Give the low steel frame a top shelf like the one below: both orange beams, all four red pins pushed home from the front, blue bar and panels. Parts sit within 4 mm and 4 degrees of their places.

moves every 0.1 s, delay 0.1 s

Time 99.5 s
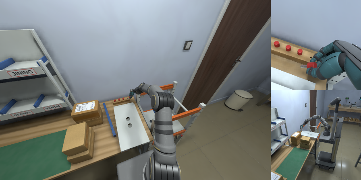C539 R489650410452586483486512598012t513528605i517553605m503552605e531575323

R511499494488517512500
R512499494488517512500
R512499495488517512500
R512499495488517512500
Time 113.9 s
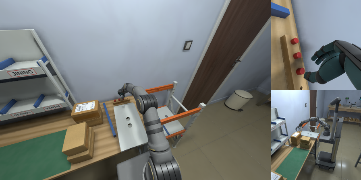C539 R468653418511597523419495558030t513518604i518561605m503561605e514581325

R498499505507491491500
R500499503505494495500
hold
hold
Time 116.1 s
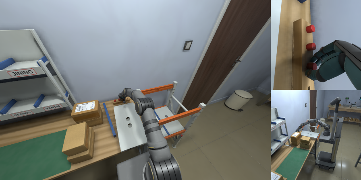C539 R469667422519593532413500550019t513524604i518555606m503555605e512591330

Rt500504500i500494500m500495500
Rt500499500i500498499m500495500
Rt500502499i500496499m500500499
Rt500508498i500495498m500500499
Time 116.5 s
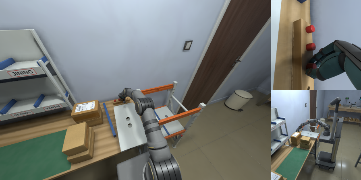C539 R469667422519593532413500550013t513525605i518551606m503551606e513591330

Rt501513497i500493498m500499499
Rt501512496i500492497m500497499
Rt501511497i499491497
Rm501496498
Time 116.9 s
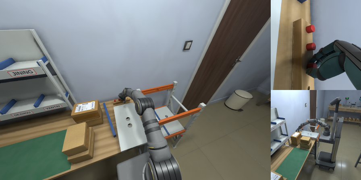C539 R469667422519593532413500550011t513527604i518551606m503552605e512591330

hold
hold
R500489500
R501477500
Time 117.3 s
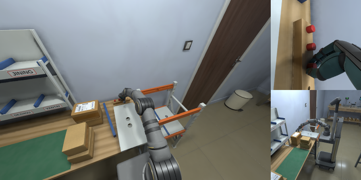C539 R469667422519593532413500550011t513527604i517550605m504551605e513591330

R505465499499502501500t501510497i500493498m500497499
R512462497496504502500t501508498i500494499m500498500
R525465493491508504500
R536470489487511506500i500494498
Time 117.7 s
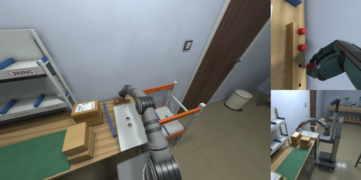C539 R471658421519593530414500551012t513527604i518551606m504551605e513586328

R543476485485514508500m500497499
R544479482484515508500
R544482480484516508500
R543483480484516508500t501509497i499494498
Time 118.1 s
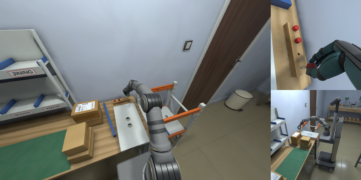C539 R483649416514598513422503563012t513527605i518550606m504551605e520578324

R542484479484516509500t501510497i499493498
R541486478484516509500t501512496i499492497m500496498
R539487476484516510500t501510497
R539487476485516509500t501509498i499493498m500497499
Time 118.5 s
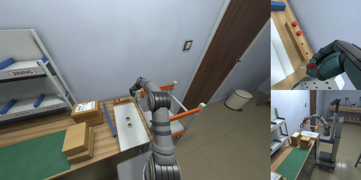C539 R497644408504600493435508576011t513527604i518550606m503551605e527572320

R537488475485516510500t501508498i499494498
R536489475485516510500
R534490474485516510500i500494498
R533490474486516510500
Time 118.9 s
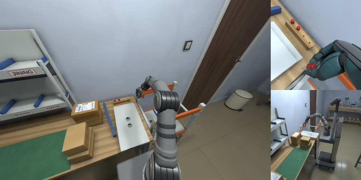C539 R509639399489596476449515585012t513527605i518550606m503551605e532567315

R532490474486517510500
R531491475486517511500
R530492475486517511500
R528493475487516511500
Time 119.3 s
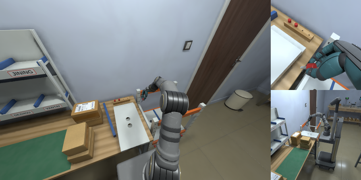C539 R520636390472589465464524590011t513527605i518550606m503551605e536563310

R527493474487516511500
R527493474487516511500
R526494475487517511500
R525495475487517511500
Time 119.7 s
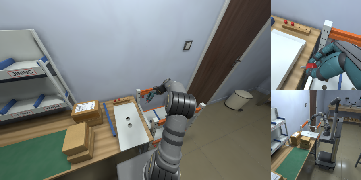C539 R528633381453578459478534591011t513527605i518550606m503551605e540561305

R524496476488517512500
R523496476488517512500
R523497476488517512500
R522497476488517511500
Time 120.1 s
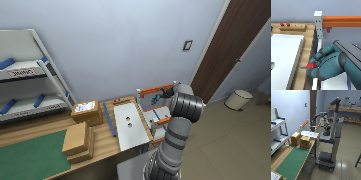C539 R536631372435565461491545589011t513527605i518550606m503551605e542559301

R521499477488517512500
R521500477488517512500
R520500478488517512500
R520500478489517512500
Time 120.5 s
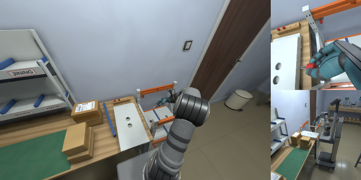C539 R543630364419549468502557582011t513527605i518550606m503551605e544558298

R519502478489517512500
R518504478489516512500
R517505479488516512500
R517506480488516512500
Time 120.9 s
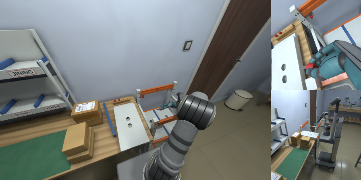C539 R549630357408533480508567573011t513527605i518550606m503551605e546557296

R516507480488517512500
R516508480489517512500
R515509480488517512500
R515510480488516513500
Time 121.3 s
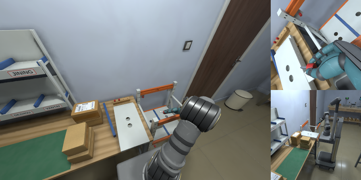C539 R554632350402518496511578561011t513527605i518550606m503551605e549558294

R514512480488516512500
R513513480488516512500
R512515480488516512500
R511516481488516513500
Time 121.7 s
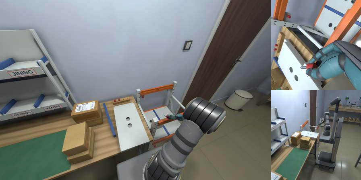C539 R559635344401503514510587548011t513527605i518550606m503551605e552559294

R510518481487516513500
R509519481487515513500
R507521481487515513500
R506522482487514513500t502508497i499495498m500497498
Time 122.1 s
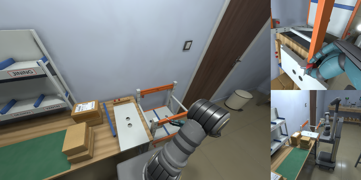C539 R563641338406492533503594533011t513527605i518550606m503551605e557561294

R504524483486514513500
R503525483485514513500
R500527483485513513500
R498529484485513513500
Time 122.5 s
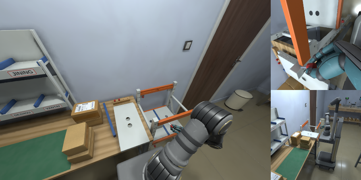C539 R565648332415484550492598518011t514527604i518551605m503550604e562565295

R496530486485512513500
R494531488484512513500
R491532490484511513500
R488533494483510513500e512522514
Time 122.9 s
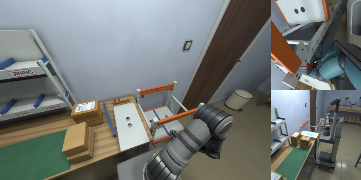C539 R565658327426481565478597503011t514527604i518551605m503550604e568571297

R485533502484509514500
R483530511484509513500t500508498
R483522519487508512500
R485514523490507509500
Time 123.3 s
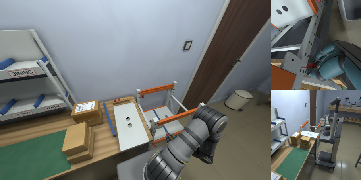C539 R560670327438483576461591488011t514527604i518551605m503550604e572579302

R490507519
R495503511
hold
hold
